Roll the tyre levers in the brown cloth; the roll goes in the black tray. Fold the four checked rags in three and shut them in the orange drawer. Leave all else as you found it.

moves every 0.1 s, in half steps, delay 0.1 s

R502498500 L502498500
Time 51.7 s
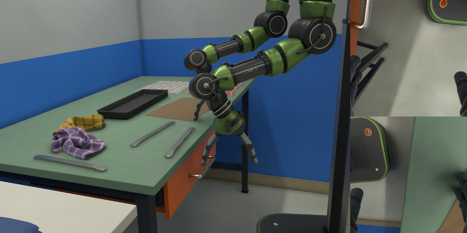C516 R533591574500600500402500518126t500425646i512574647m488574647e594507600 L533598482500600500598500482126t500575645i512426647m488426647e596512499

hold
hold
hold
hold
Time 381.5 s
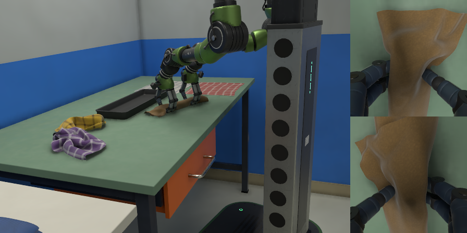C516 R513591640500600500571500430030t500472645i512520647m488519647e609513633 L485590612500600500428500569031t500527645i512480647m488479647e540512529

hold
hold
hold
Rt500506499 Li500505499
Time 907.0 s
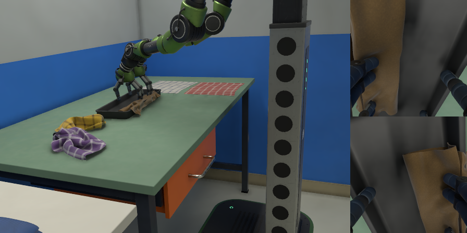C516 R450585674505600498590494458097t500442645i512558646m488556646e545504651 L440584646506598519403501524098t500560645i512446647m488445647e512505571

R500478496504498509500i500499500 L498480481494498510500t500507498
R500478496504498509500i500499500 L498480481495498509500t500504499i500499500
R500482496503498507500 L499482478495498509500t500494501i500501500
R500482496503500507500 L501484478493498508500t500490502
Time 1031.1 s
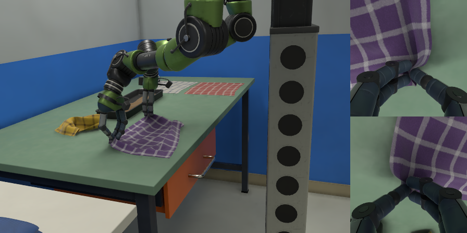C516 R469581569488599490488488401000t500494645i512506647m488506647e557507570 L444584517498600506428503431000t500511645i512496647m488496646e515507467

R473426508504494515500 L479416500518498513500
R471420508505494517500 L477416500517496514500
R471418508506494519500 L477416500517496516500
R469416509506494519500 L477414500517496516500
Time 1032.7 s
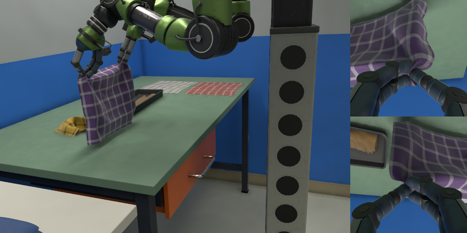C516 R448529575453588498500497400000t500494645i512506647m488506647e555507569 L425531520467588534430502429000t500511645i512496647m488496646e521507461

R490470503502500508500 L490472503
R496484501 L496482501501500504500
R500492500
hold
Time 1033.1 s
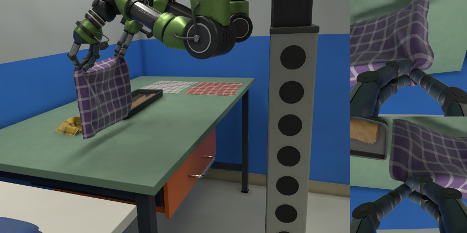C516 R446525575450586499500499400000t500494645i512506647m488506647e554507569 L424527521464586536430500429000t500511645i512496647m488496646e519507462

hold
hold
hold
hold
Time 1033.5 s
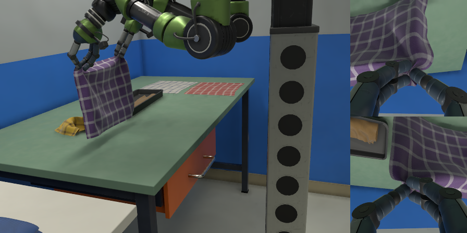C516 R446525575449586499500499400000t500494645i512506647m488506647e554507569 L424527521464586536430500429000t500511645i512496647m488496646e519507462

hold
hold
R502498499
hold
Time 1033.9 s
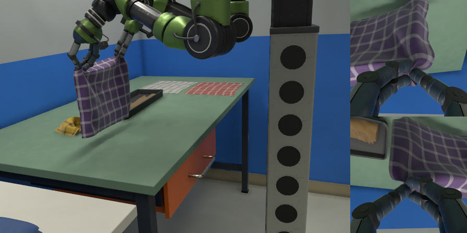C516 R446525575449586499500499400000t500494645i512506647m488506647e554507569 L424527521464586536430500429000t500511645i512496647m488496646e519507462

hold
hold
hold
hold
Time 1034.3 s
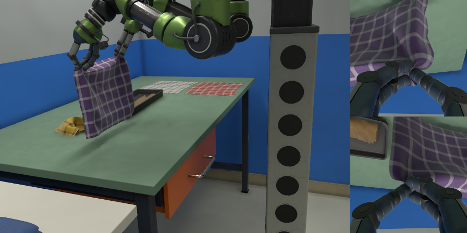C516 R446524575449586499500499400000t500494645i512506647m488506647e554507569 L424527521464586536430500429000t500511645i512496647m488496646e520507462

hold
hold
hold
hold
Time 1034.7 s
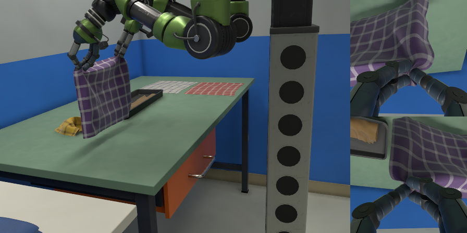C516 R446524575449586499500499400000t500494645i512506647m488506647e554507569 L424527521464586536430500429000t500511645i512496647m488496646e520507462

L502500499
R504502499 L504502499
R508508498 L508506498
R515516494 L515514496
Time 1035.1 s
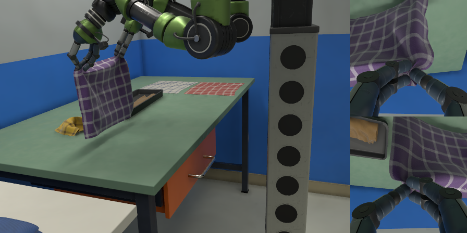C516 R446525575449586499500499400000t500494645i512506647m488506647e554507569 L424527521464586536430500429000t500511645i512496647m488496646e520507462

R522526491 L521522492
R530534487 L530532487
R537542485499500498500 L537538483
R544546481 L544542481499500498500
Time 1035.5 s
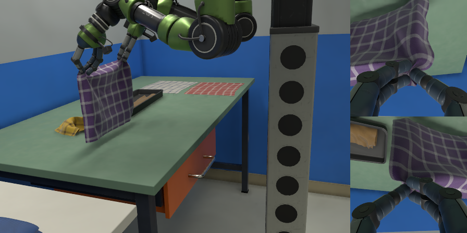C516 R449529574449586499500499400000t500494645i512506647m488506647e558507570 L427531520464586536430500429000t500511645i512496647m488496646e522507460

R549546482 L548542480
R551546481499500496500 L550542479499500496500
R550544479 L552542479499500496500
R552544479498498494500 L552544479498500494500
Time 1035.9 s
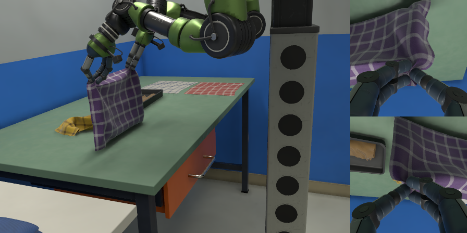C516 R457537571451587499500498400000t500494645i512506647m488506647e566506572 L434538516465587535430501429000t500511645i512496647m488496646e529506454

R552544479498498494500 L552546479
R552544479496498495500 L552546479498502494500
R550546479496500495500 L550546479498502494500
R549548482496500493500 L548548480496502493500
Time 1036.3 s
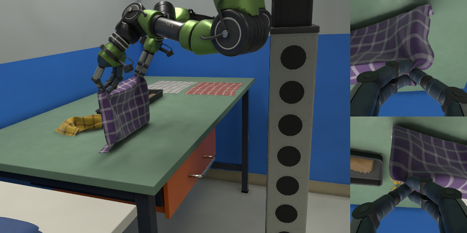C516 R465544568453588497500497400000t500494645i512506647m488506647e572504575 L443546513468588535430502429000t500511645i512496647m488496646e535505448

R547550482498500492500 L548548480496500493500
R547550482498498492500 L547548482496500493500
R546550480498498492500 L546550480498500494500
R548548480 L546550480498500494500
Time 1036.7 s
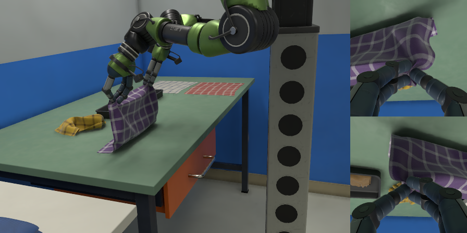C516 R472552565457590496500496400000t500494645i512506647m488506647e577502578 L450554510471590533430504429000t500511645i512496647m488496646e538503443

R546548480496500493500 L548550480498502492500
R549548482496500493500 L548548480498502492500
R547548482495498491500 L548548480495502491500
R549548482497498490500 L546548480495500491500
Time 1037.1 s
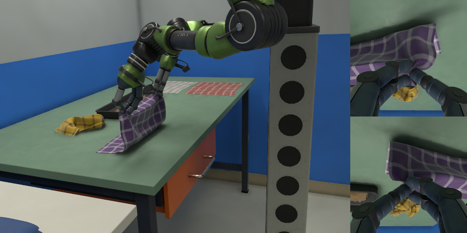C516 R481561561461592494501494400000t500494645i512506647m488506647e581501583 L459563506476592532429506430000t500511645i512496647m488496646e542501437

R548548480497498490500 L546548480495500491500
R546548480495498489500 L546546480497500490500
R544546481495498489500 L544544481497502488500
R539540484495500491500 L541540482497502490500
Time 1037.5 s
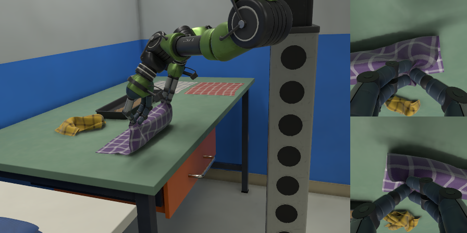C516 R488568558465593492501492400000t500494645i512506647m488506647e581500586 L466570504480593530429507430000t500511645i512496647m488496646e542500434

R535534486497500490500 L533534486495502491500
R526524490 L526526490
R517516493 L517516495
L510508497499500498500
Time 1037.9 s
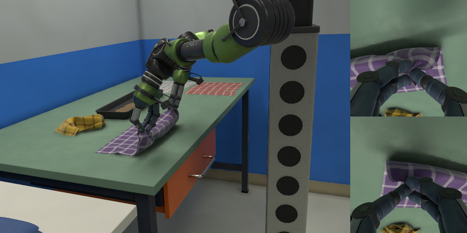C516 R494574556470595491501490400000t500494645i512506647m488506647e581499589 L471575501484595528429509430000t500511645i512496647m488496646e542499431

R504504499498500499500
hold
R502500499
hold
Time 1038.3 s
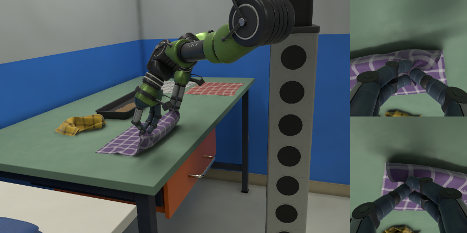C516 R494575556470595490501490401000t500494645i512506647m488506647e581499589 L472576501485595528429510430000t500511645i512496647m488496646e542499431

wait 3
R498500501 L500500500
hold
hold
L500500500
hold
hold
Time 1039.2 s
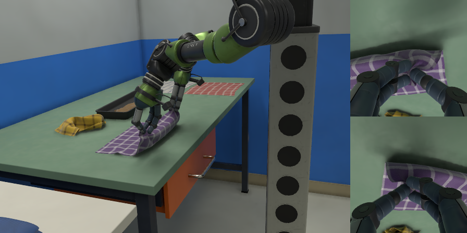C516 R494575556470595490501489401000t500494645i512506647m488506647e581499589 L472576501485595528429510430000t500511645i512496647m488496646e542499431

R498502501 L498502501
R496504501502500499500 L496504501499500498500
R492508502501500498500 L494508502497500497500
R488512503501500496500 L492510502
R483518505500500494500 L488516503494500495500
